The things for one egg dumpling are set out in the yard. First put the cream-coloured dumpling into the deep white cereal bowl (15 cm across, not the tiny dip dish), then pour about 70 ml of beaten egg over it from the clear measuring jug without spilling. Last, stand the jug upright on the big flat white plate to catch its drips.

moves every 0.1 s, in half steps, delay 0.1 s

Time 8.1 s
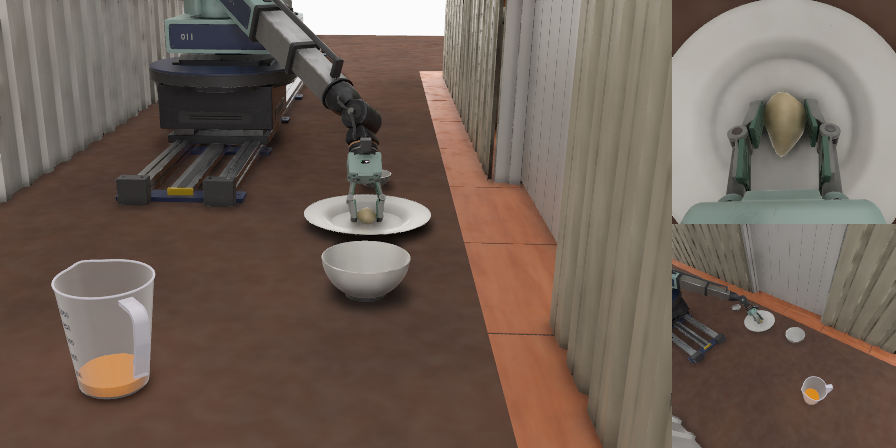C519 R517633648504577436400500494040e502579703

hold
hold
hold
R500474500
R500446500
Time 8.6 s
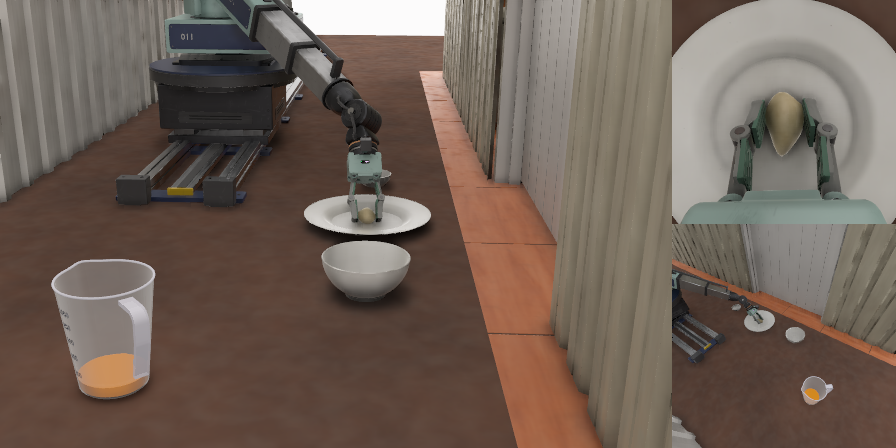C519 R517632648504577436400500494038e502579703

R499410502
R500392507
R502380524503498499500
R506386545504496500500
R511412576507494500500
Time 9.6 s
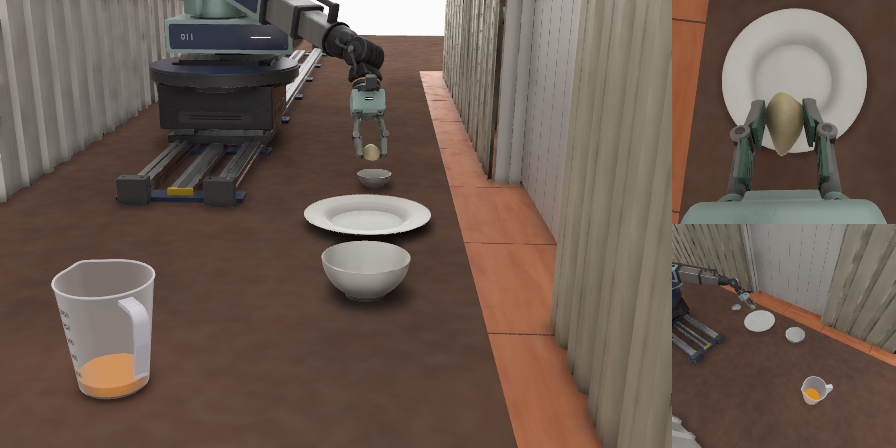C519 R521604667506583444401500489038e502550718

R501502503
hold
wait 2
B505500500
B513500500
B523500500
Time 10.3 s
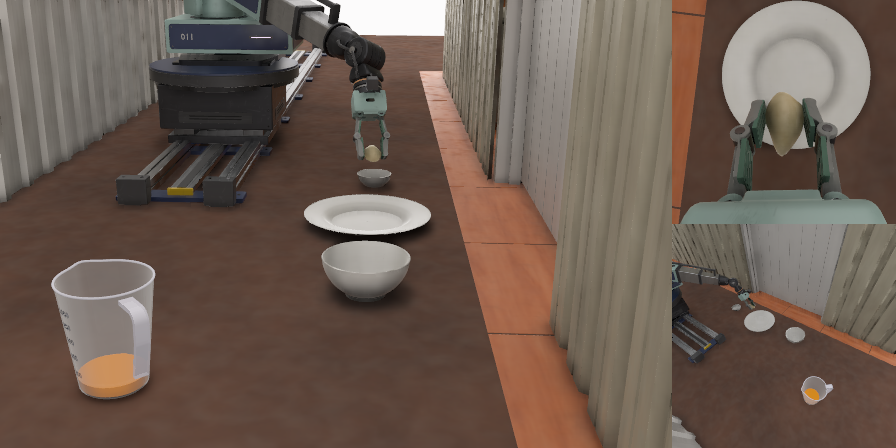C519 R521604666506583444401500489038e502551716

B532500500
B541501500
B549501500
B555500499
B560500499
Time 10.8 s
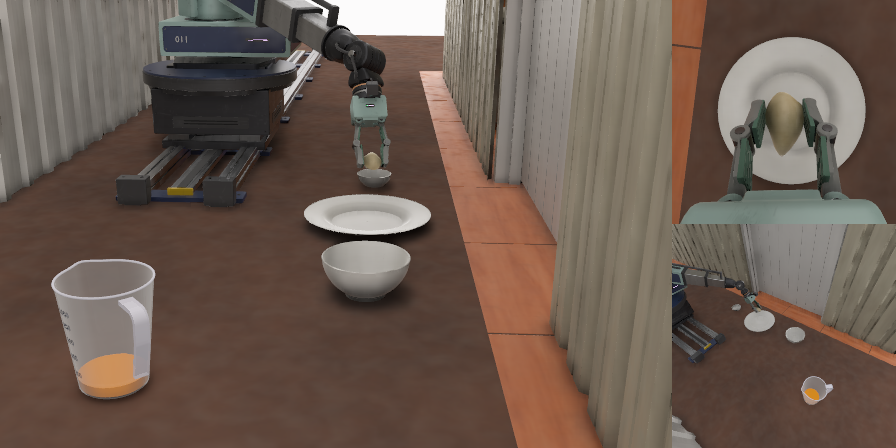C519 R519604645506583444401500489038e501551693

B563500500
B566501500
B568501500
B569500500
B567501500
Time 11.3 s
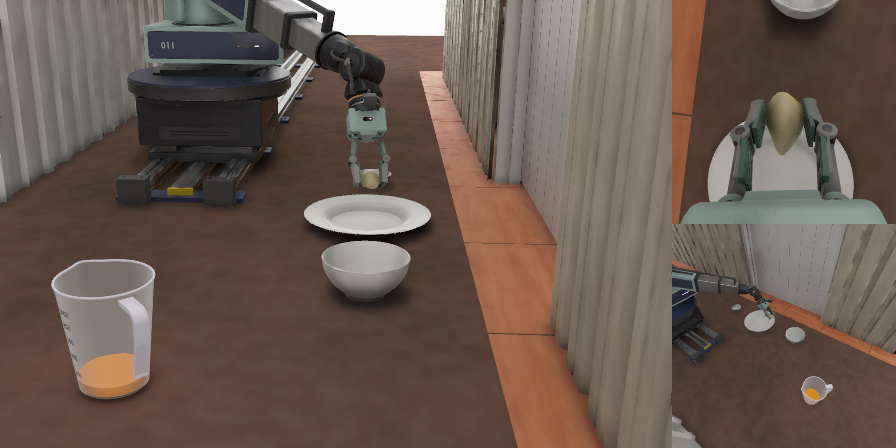C519 R517604609506583444401500489038e498551656

B564501499
B561500499
B556500500
B549501500
B542501500
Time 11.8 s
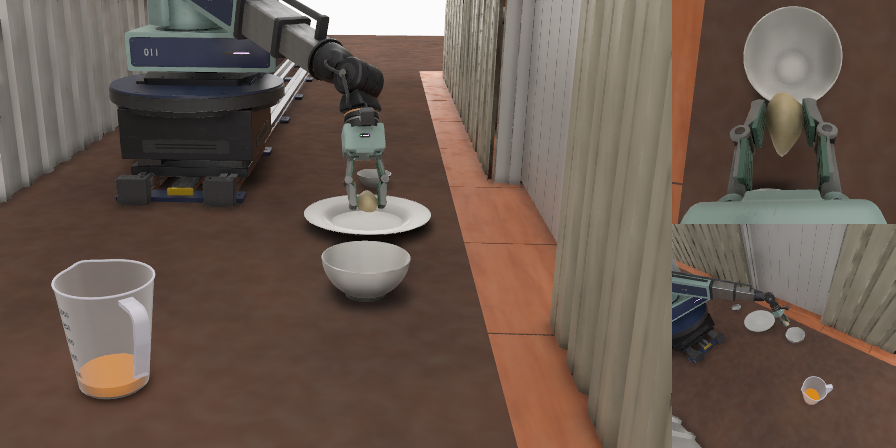C519 R514604576506583444401500490038e496551624

B534500500
B526500500
hold
hold
hold
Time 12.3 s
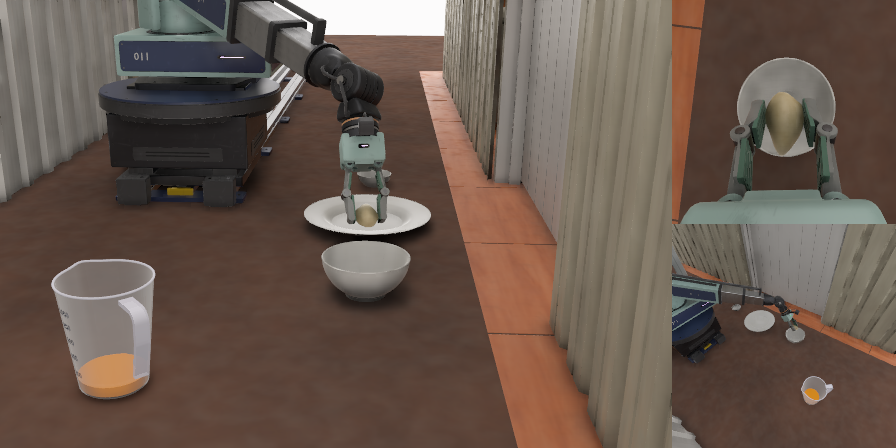C519 R514604562506583444401500490038e495551613

hold
hold
R500524496502500501500
R499550490506500501500
R499572486509500501500
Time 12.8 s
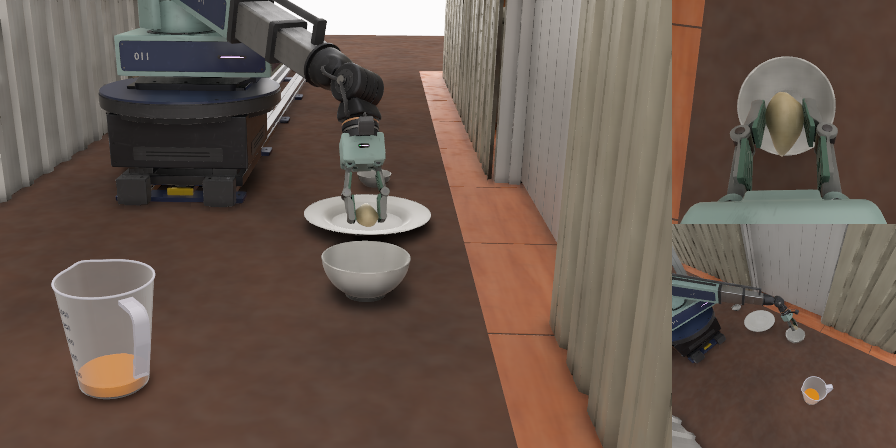C519 R514606562506583445401500490038e496553612

R499578486509500501500
R501578487506500501500
R500572488506500501500
R500564488
R501556491
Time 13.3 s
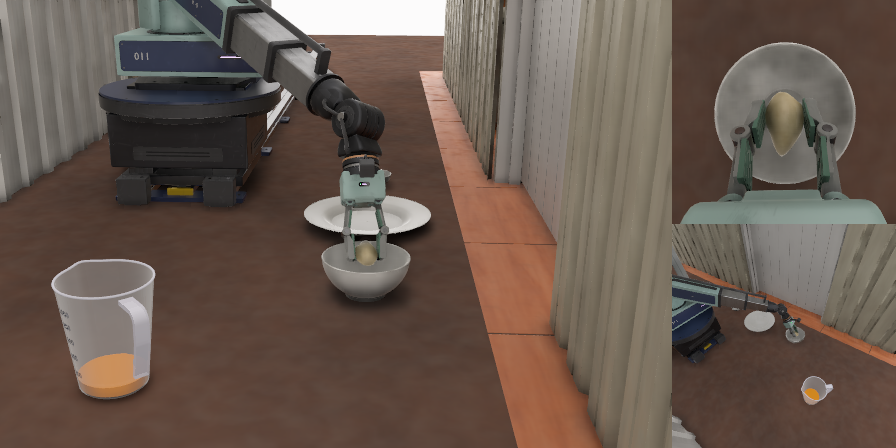C519 R514623559505586450401500490038e497567606

R500546493
R499536495500500500513
R500522496
R501510498
hold
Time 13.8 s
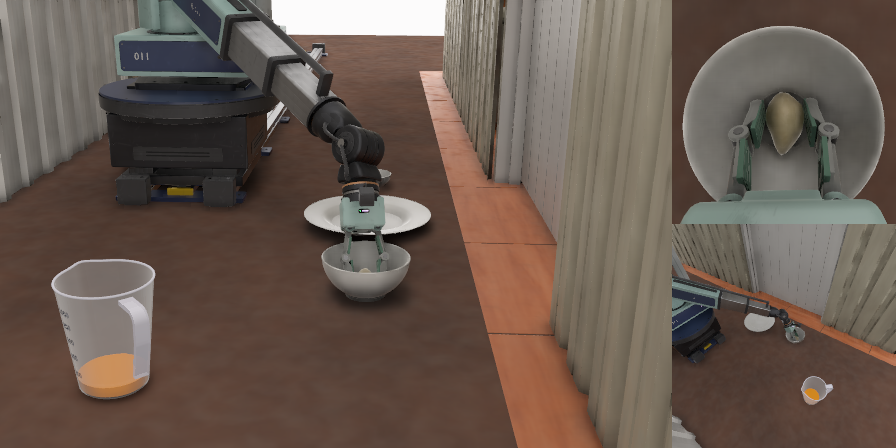C519 R514632557505586450401500489051e497573604

hold
hold
R499476502502500501503
R499454502502500501504
R500430504
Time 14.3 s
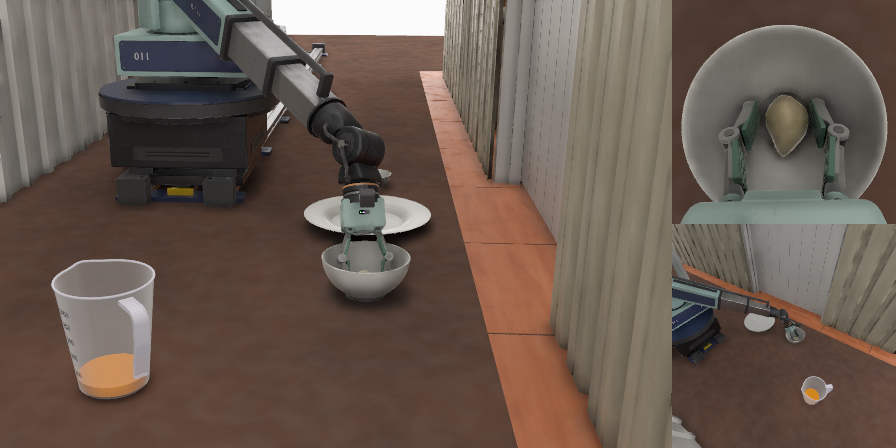C519 R514630557505587450401500490055e497570604

R499422506
R498410503
R492406498499504502500
R477410472498512503500
R459422443496520507497
